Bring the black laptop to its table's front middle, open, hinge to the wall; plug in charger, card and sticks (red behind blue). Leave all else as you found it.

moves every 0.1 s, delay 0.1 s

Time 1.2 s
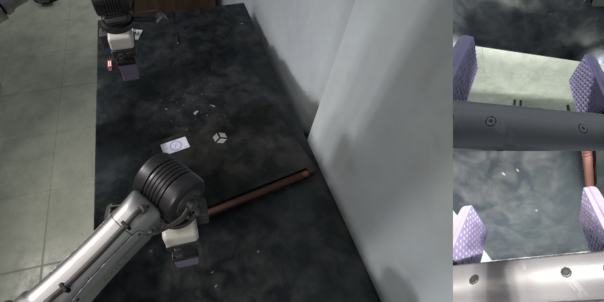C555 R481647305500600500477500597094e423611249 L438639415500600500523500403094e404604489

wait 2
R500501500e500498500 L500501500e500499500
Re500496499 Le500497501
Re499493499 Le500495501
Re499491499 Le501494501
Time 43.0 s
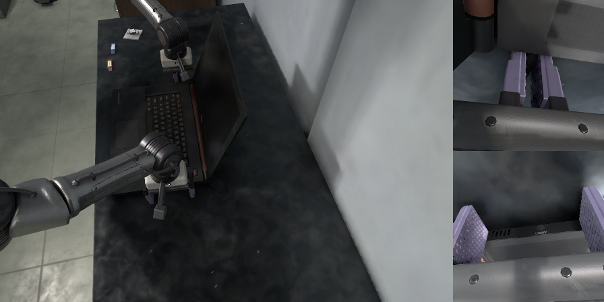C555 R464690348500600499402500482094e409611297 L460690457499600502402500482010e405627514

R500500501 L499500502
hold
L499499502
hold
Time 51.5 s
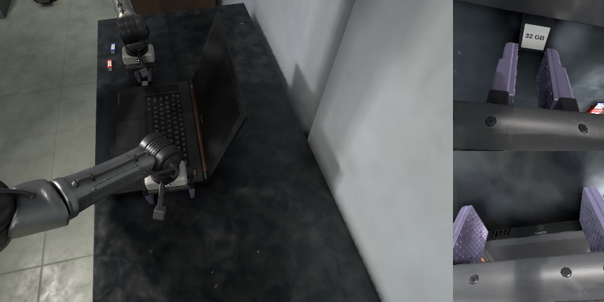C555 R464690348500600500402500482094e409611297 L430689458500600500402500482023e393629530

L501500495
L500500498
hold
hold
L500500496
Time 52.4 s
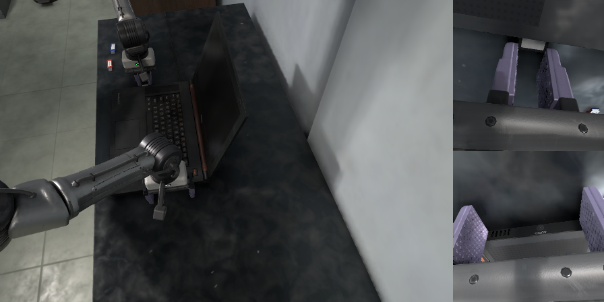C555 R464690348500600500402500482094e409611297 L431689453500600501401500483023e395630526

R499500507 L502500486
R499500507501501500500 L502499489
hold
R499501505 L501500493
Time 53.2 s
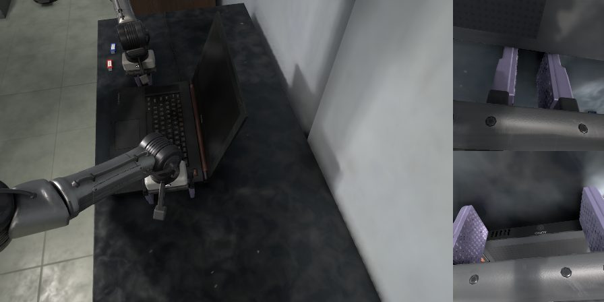C555 R464690348500600500402500482094e409611297 L431689451500600501401500483023e396631524

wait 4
R499500502
hold
hold
L499499502500500500510
L499499502500500500508
hold
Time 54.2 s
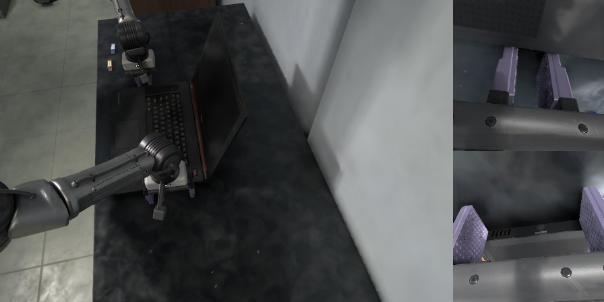C555 R464690348500600500402500482094e409611297 L431689452500600500402500482023e396631525

hold
L500500501
hold
L499495504
L496487511
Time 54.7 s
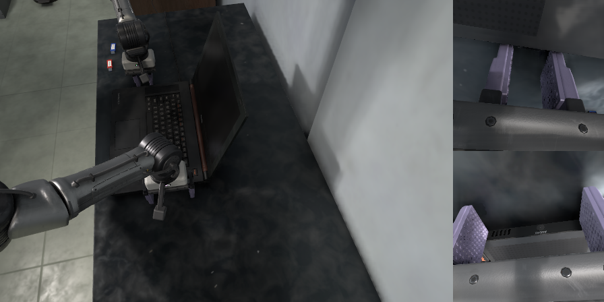C555 R464690348500600500402500482094e409611297 L431689452500600500402500483031e396631525

L485482521500499500500
L467484530500498500500e478487534
L452487537500496501500
L446489540500496501500
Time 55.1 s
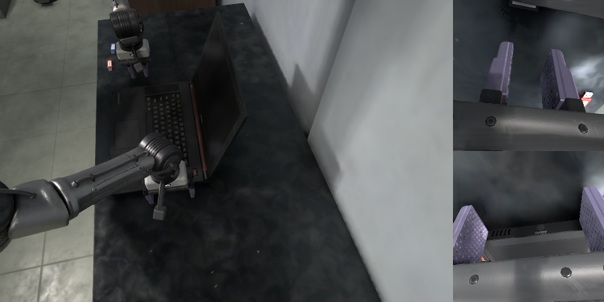C555 R464690348500600500402500482094e409611297 L425683459501600500402501481031e391627533

L446489540500496501500
L447489539501496500500
L454491533501496500500
L466494525
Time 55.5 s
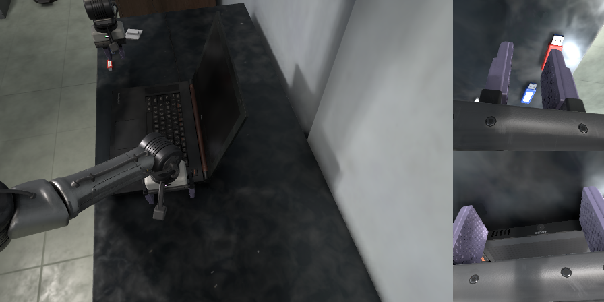C555 R464690348500600500402500482094e409611297 L406679472500600500403500476031e373622550

L480496515500499501500
L491498507
hold
hold
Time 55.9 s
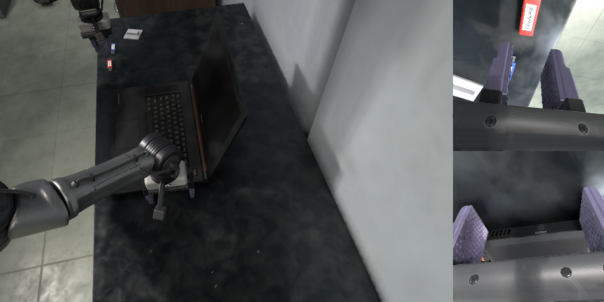C555 R464690348500600500402500482094e409611297 L393676481500600500404500473031e363618557

hold
hold
hold
L501500501
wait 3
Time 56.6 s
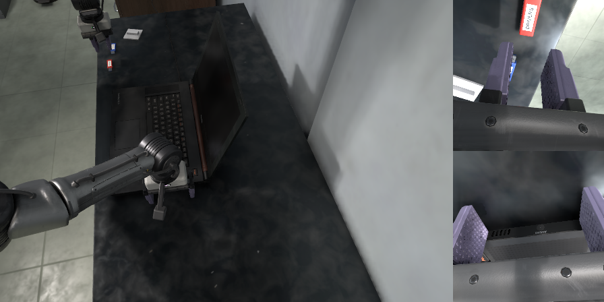C555 R464690348500600500402500482094e409611297 L393676481500600500404500473031e364618556

L501508498
L502518495
L502528492
L503533492
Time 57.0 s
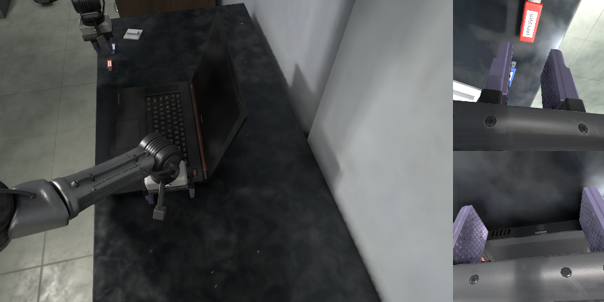C555 R464690348500600500402500482094e409611297 L394678481500600500404500473031e365620555

L502528495
L501519498
L500509500
hold
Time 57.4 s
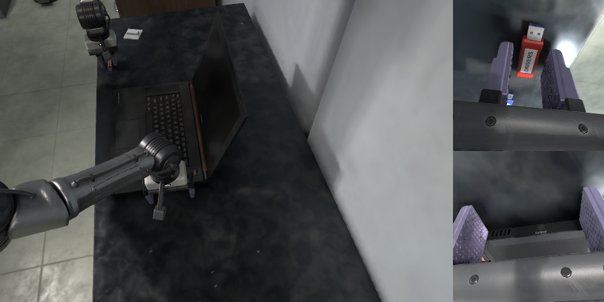C555 R464690348500600500402500482094e409611297 L395691478500600500404500473031e366626552

hold
L499500501
hold
hold
L499500501
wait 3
L499500501500500500469
hold
hold
